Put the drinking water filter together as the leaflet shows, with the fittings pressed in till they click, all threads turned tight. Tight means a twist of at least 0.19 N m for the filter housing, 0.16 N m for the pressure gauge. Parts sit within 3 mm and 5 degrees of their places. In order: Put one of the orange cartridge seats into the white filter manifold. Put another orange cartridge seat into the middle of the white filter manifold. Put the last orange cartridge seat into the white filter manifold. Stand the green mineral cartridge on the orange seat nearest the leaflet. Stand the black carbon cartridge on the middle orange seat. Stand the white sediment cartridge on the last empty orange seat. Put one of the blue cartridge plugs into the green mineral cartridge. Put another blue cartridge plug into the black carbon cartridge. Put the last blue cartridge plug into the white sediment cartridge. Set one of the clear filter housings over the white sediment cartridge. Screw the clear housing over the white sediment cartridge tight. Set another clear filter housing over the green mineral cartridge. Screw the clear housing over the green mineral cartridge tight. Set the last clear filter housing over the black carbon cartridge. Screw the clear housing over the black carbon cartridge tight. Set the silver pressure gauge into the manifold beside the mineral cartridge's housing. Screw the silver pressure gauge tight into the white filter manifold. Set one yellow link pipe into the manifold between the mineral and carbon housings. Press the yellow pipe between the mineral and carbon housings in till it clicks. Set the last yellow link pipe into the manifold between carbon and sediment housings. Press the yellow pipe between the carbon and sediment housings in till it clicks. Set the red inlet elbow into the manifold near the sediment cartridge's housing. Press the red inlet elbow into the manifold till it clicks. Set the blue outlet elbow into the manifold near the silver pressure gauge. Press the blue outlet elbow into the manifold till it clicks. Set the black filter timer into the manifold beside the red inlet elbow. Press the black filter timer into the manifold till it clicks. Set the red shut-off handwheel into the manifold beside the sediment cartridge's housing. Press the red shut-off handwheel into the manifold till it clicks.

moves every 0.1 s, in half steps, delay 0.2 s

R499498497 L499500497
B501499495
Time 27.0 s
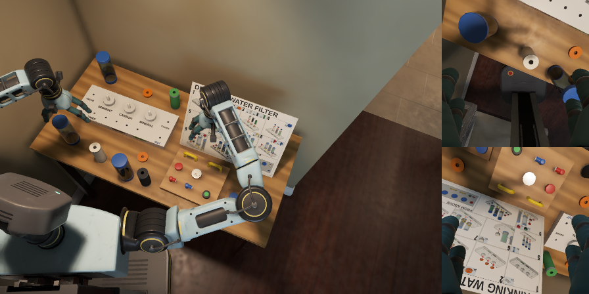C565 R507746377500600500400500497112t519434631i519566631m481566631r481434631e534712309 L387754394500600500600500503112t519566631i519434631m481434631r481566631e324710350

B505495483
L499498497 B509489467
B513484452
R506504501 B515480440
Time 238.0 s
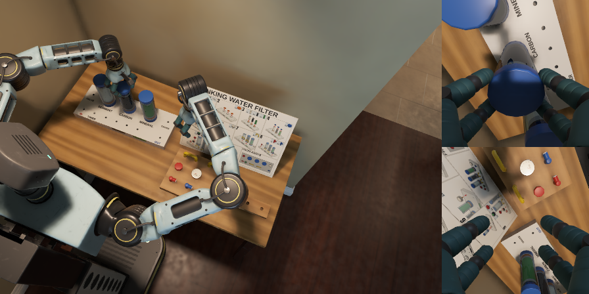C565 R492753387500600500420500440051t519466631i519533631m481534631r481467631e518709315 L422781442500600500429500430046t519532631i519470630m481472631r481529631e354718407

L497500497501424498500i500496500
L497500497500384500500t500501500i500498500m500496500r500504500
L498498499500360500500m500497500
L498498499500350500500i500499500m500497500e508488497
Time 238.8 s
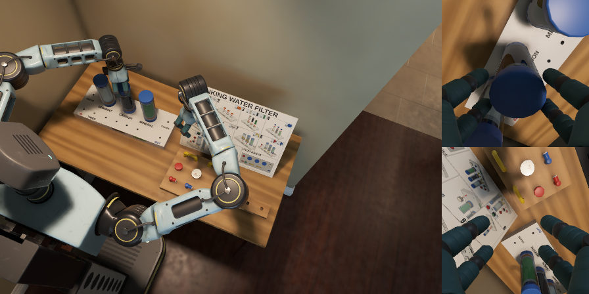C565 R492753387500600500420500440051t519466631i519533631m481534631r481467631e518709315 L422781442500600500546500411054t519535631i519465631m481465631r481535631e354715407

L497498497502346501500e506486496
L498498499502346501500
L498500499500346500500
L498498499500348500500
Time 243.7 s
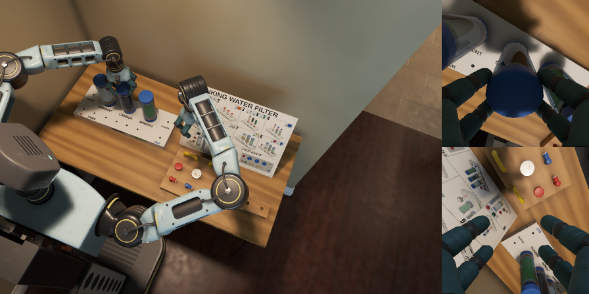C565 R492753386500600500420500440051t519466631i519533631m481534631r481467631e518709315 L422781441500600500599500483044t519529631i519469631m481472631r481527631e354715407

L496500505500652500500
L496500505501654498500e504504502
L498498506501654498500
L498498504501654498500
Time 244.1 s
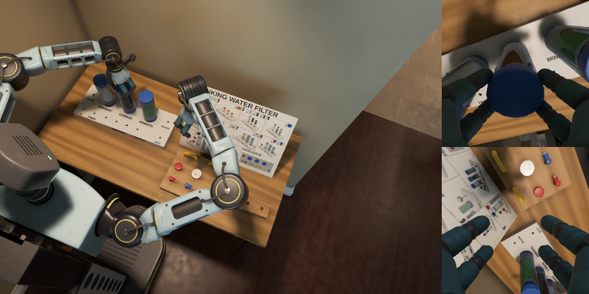C565 R492753386500600500420500440051t519466631i519533631m481534631r481467631e518709315 L421781441500600500552500415044t519530631i519470631m481473631r481527631e353718407

L498498504500652500500
L499500502500652500500
L499498502500652500500
L499498502501644498500
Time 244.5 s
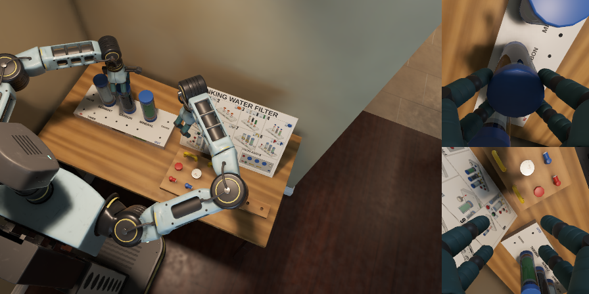C565 R492753387500600500420500440051t519466631i519533631m481534631r481467631e518709315 L421781442500600499470499405044t519530631i519470631m481473631r481527631e353719407

L500498500501606498500
L498498499i500511498m500512498r500486497
L498498499502524501500
hold
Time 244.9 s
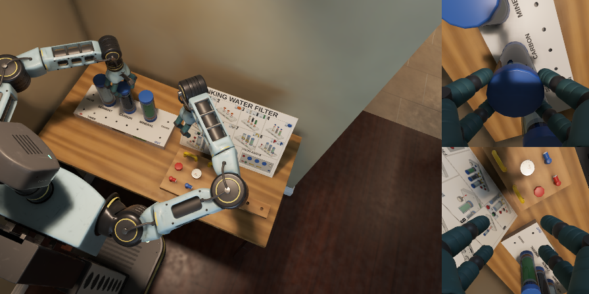C565 R492753387500600500420500440051t519466631i519533631m481534631r481467631e518709315 L422782442500600499425500434044t519530631i519470631m481473631r481527631e353720408

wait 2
Lt500495499i500506499m500506498r500493498
L498498499500498500500t500499500i500499500m500500499r500500499
L498498499500494500500t500502500i500498500m500498500r500502500
L498498499500484500500t500504500i500496500m500496500r500504500
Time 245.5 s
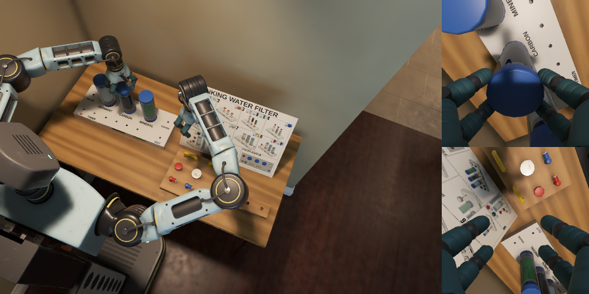C565 R492753387500600500420500440051t519466631i519533631m481534631r481467631e518709315 L421781442500600500423500436045t519530631i519469631m481472631r481528631e353720408

L496500498500446500500t500506500i500495500m500492500r500507500
L497500497500402500500t500505500m500493500r500508500
L497500497500368500500t500502500i500498500m500496500r500505500e503488497
L497498497500352500500
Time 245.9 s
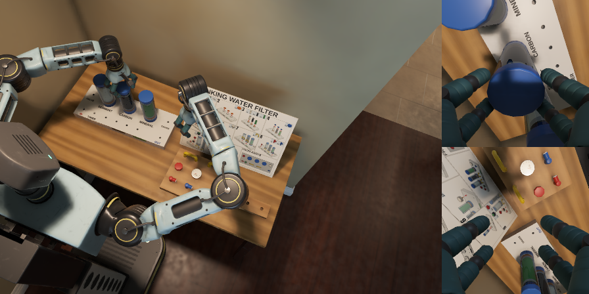C565 R492753387500600500420500440051t519466631i519533631m481534631r481467631e518709315 L421781442500600500434500425054t519535631i519465631m481467631r481532631e353720408

L498498499500348500500
L498498499501346498500
L498498499503346499500
L497500497500346500500
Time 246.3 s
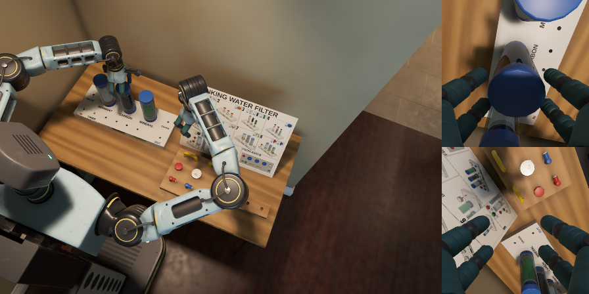C565 R492753387500600500420500440051t519466631i519533631m481534631r481467631e518709315 L421781442500600499509499400056t519536631i519464631m481465631r481536631e353718407

L497500497500346500500
L499500497500346500500
L498498499500344500500e508488497
L498498499500344500500
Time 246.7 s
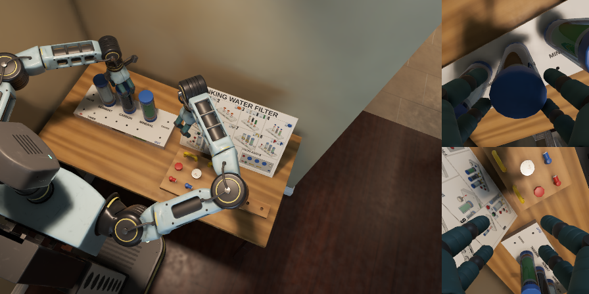C565 R492753387500600500420500440051t519466631i519533631m481534631r481467631e518709315 L421782442500600500587500451056t519536631i519464631m481465631r481536631e353717407

L496498498500344500500
L497498497500346500500
L499498497500346500500
L498498499500346500500e511486496
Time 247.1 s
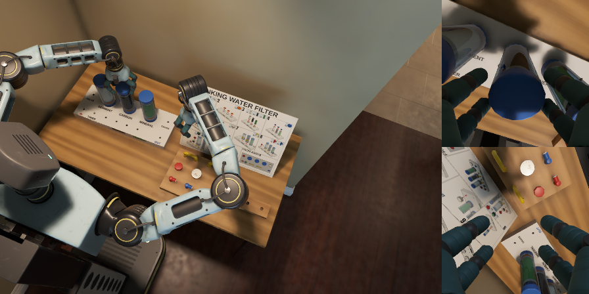C565 R492753387500600500420500440051t519466631i519533631m481534631r481467631e518709315 L421781442500600500594500534056t519536631i519464631m481465631r481536631e354715407

L498500499500346500500
L498498499500346500500
L497498497500346500500
L497500497499346502500
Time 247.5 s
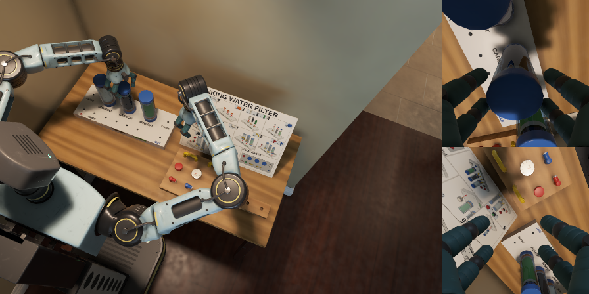C565 R492753387500600500420500440051t519466631i519533631m481534631r481467631e518708315 L422781442500600500545500589056t519536631i519464631m481465631r481536631e355712406

L497500497500346500500
L498500499500344500500e516484494
L498498499500344500500
L498498499500344500500
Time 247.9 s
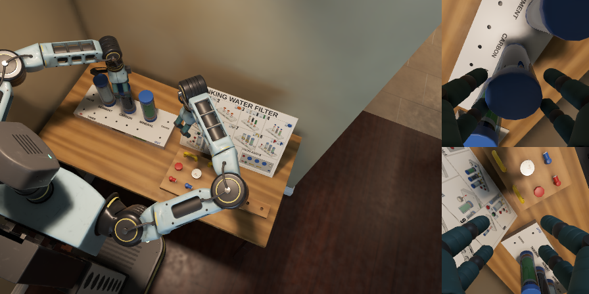C565 R492753387500600500420500440051t519466631i519533631m481534631r481467631e518708315 L422782442500600500462500592056t519536631i519464631m481465631r481536631e356710405

L498498499500346500500
L496498498500354500500
L496498498500394500500
L497498497500440500500
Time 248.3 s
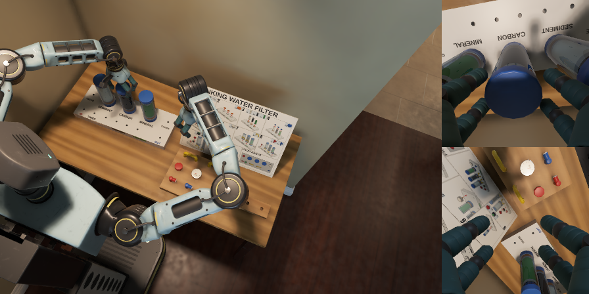C565 R492753387500600500420500440051t519466631i519533631m481534631r481467631e518708315 L422781442500600500402500521056t519536631i519464631m481465631r481536631e358707404

hold
hold
hold
hold
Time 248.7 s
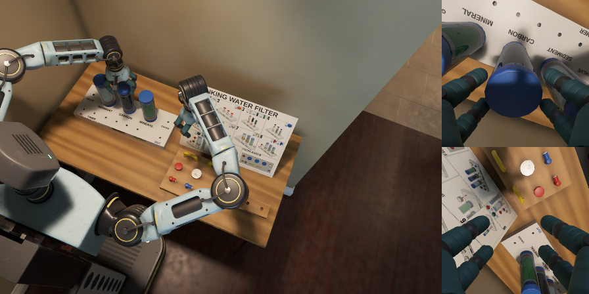C565 R492753387500600500420500440051t519466631i519533631m481534631r481467631e518708315 L421781442500600500400500495056t519536631i519464631m481465631r481536631e358706404

Lt500495500i500505500m500505500r500495500
hold
Lt500495500i500505500m500505500r500495500
Lt500495500i500501500m500505500r500495500
Lt500495500i500499500m500505500r500495500
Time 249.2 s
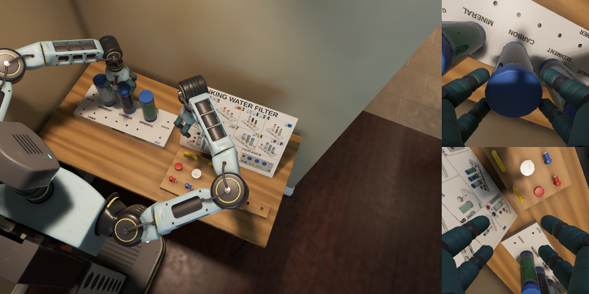C565 R492753387500600500420500440051t519466631i519533631m481534631r481467631e518708315 L422781442500600500400500495049t519532631i519467631m481468631r481532631e358706404

Lt500495500m500501500r500495500
L496500498500512500500t500501500r500495500
L498500499500532500500t500499500i500503500m500503499r500499500
L498500499500570500500t500496499i500509499m500510498r500494499
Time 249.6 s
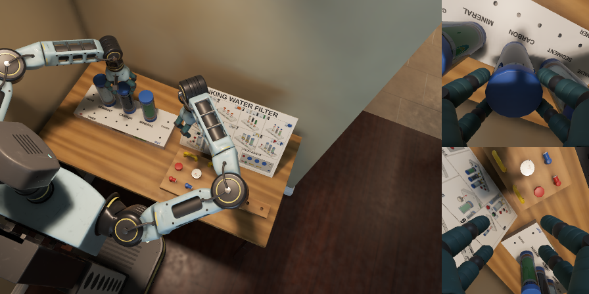C565 R492753387500600500420500440051t519466631i519533631m481534631r481467631e518708315 L421781442500600500400500495046t519529631i519466631m481469631r481528631e358706404

L498500499500608500500t500492498i500514498m500515497r500490497
L496500498500634500500t500491498i500514497m500516497r500487497
L496500498500648500500
L496500498500652500500
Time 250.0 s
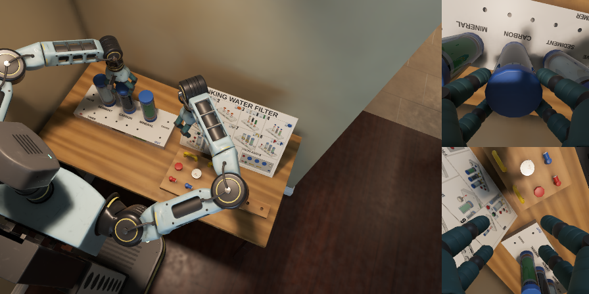C565 R492753387500600500420500440051t519466631i519533631m481534631r481467631e518708315 L422781442499600500410500544043t519528631i519469631m481471631r481526631e357708405

L494500498500652500500e496516505
L494500498500652500500
L494500498500652500500
L494500499500652500500
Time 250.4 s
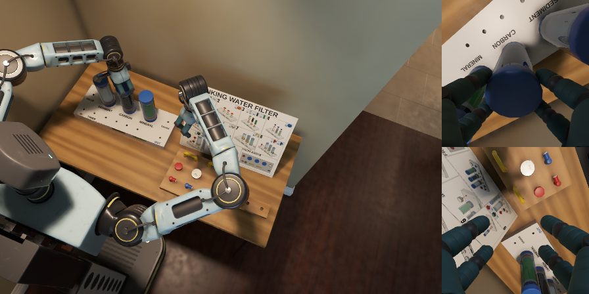C565 R493753387500600500420500440051t519466631i519533631m481534631r481467631e518709315 L422782442500600500473500596043t519528631i519469631m481471631r481526631e356710405

L492500499500652500500
L492500499500652500500
L492500499500652500500
L493500501500652500500e501512503
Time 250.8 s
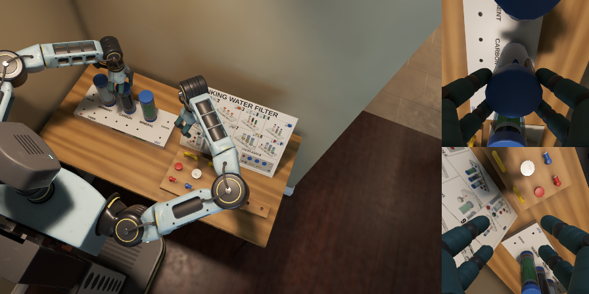C565 R493753386500600500420500440051t519466631i519533631m481534631r481467631e518709315 L422782442500600500546500589043t519528631i519469631m481471631r481527631e355713406

L493500501500652500500
L492500503500652500500
L492500503500652500500
L492500503500652500500
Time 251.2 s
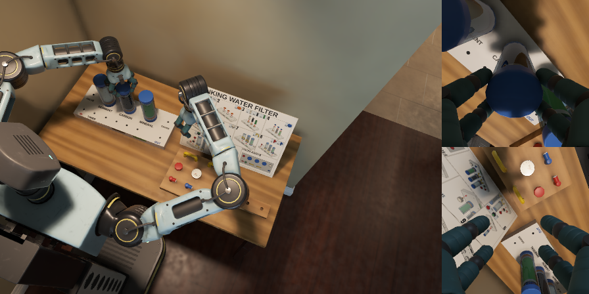C565 R492753386500600500420500440051t519466631i519533631m481534631r481467631e518709315 L422782441500600500599500514043t519528631i519469631m481472631r481527631e354715407

L494500504502652501500
L494500504503652499500t499491498i500510498m500512497
L494500504501652498500
L497500503500652500500e503504499
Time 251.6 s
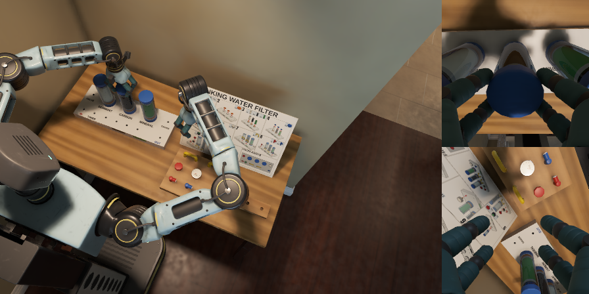C565 R492753386500600500420500440051t519466631i519533631m481534631r481467631e518709315 L422782441500600500576500435043t519529631i519470631m481472631r481528631e353718407

L497500503500652500500
L497500503502652501500
L497500503501654498500
L497500503501654498500
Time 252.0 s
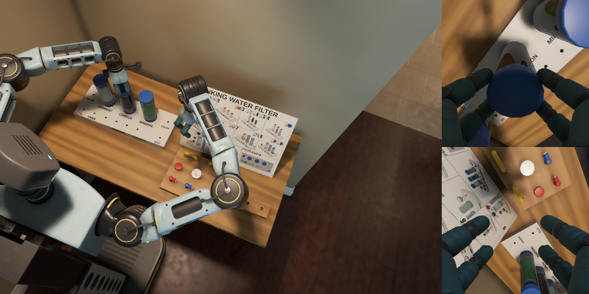C565 R492753386500600500420500440051t519466631i519533631m481534631r481467631e518709315 L422782441500600499512499401043t519529631i519470631m481472631r481527631e353719407

L497500501500646500500
L497500501500604500500
L497500501500558500500
hold
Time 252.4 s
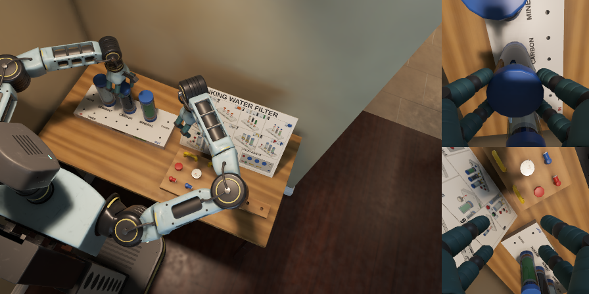C565 R492753387500600500420500440051t519466631i519533631m481534631r481467631e518709315 L422782442500600499430499429043t519529631i519470631m481472631r481527631e353720408

hold
hold
hold
Lt500495499i500505499m500506498r500493498
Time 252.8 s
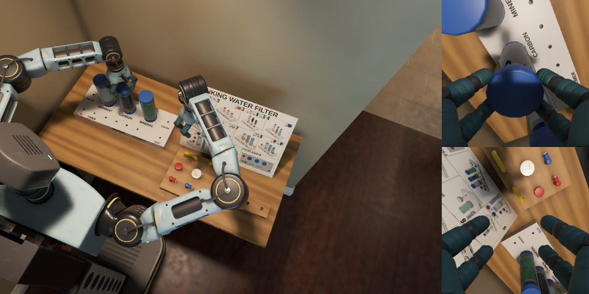C565 R492753386500600500420500440051t519466631i519533631m481534631r481467631e518709315 L422782442500600499423499436043t519529631i519470631m481472631r481527631e353721408

L496500498501498498500t500499500i500499500m500499500r500499500
L496498498501494498500t500502500i500498500m500498500r500502500
L498498499501484498500t500504500i500496500m500496500r500504500
L498500499500446500500t500506500i500495500m500494500r500508500
L498500499500402500500t499506500i500495500r500509500
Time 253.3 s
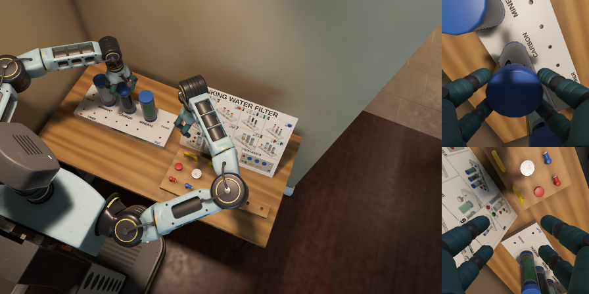C565 R492753387500600500420500440051t519466631i519533631m481534631r481467631e518709315 L421782442500600500426500432049t519532631i519467631m481469631r481530631e353720408

L497498497500370500500t499504500i500499500r500505500e504492500
L497498497500354500500t500501500
L497498497500350500500
L498500499500348500500
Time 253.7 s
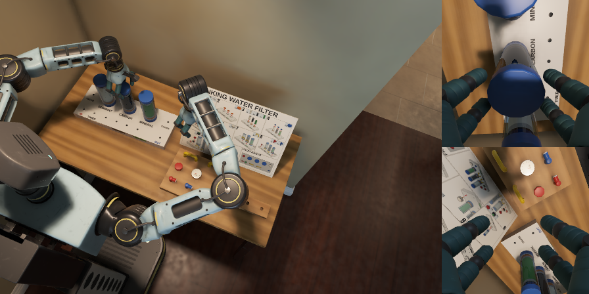C565 R492753387500600500420500440051t519466631i519533631m481534631r481467631e518708315 L421782442500600500486500401056t519536631i519464631m481465631r481536631e353719408

L498500499500348500500e508486497
L498500499500348500500
L499498497502348501500
L497498497500348500500
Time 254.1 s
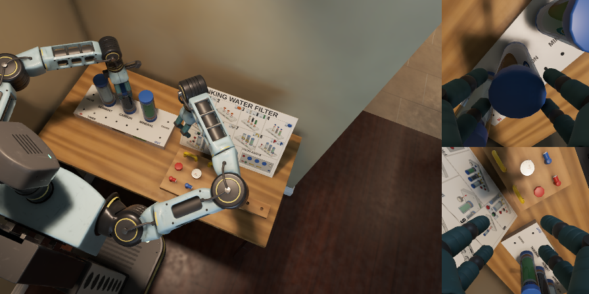C565 R492753387500600500420500440051t519466631i519533631m481534631r481467631e518709315 L422782442500600500565499424055t519536631i519464631m481464631r481536631e353717407

L497498497500348500500
L496498498500348500500
L498498499500346500500
L498500499500346500500
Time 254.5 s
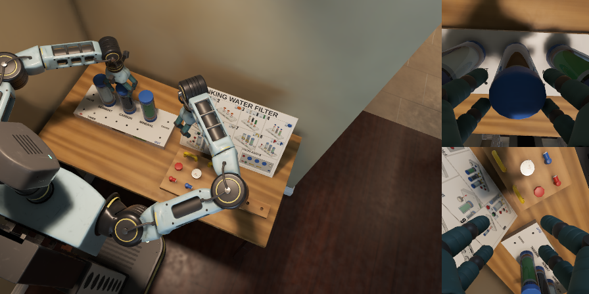C565 R492753387500600500420500440051t519466631i519533631m481534631r481467631e518709315 L421782442500600500599500488055t519536631i519464631m481464631r481536631e353716407

L499498497500348500500
L499498497500348500500e511486496
L497498497500348500500
L496500498500356500500
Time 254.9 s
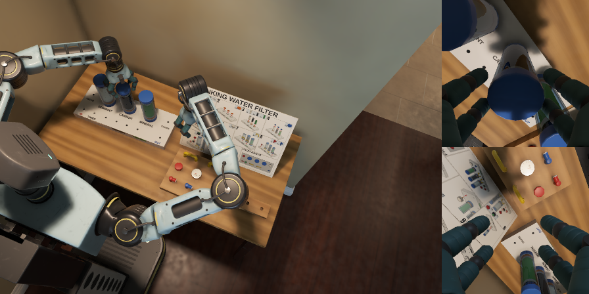C565 R492753387500600500420500440051t519466631i519533631m481534631r481467631e518709315 L422782442500600500574500567055t519536631i519464631m481464631r481536631e354714407

L496500498500394500500
hold
hold
hold
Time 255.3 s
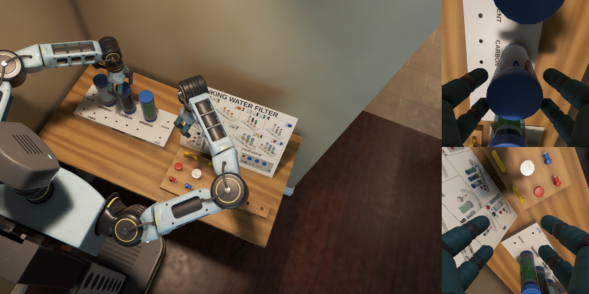C565 R492753387500600500420500440051t519466631i519533631m481534631r481467631e518709315 L421782442500600500518500598055t519536631i519464631m481464631r481536631e355712406

L499498497500498500500
hold
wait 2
Lt500495500i500505500m500505500r500495500
hold
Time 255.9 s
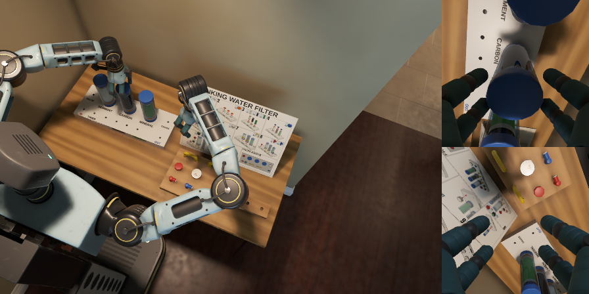C565 R492753387500600500420500440051t519466631i519533631m481534631r481467631e518709315 L422782442500600500515500599055t519536631i519464631m481464631r481536631e355712406

Lt500495500i500505500m500505500r500495500
Lt500495500i500505500m500505500r500495500
Lt500495500i500505500m500501500r500495500
L498498499500502500500t500495500m500499500r500499500
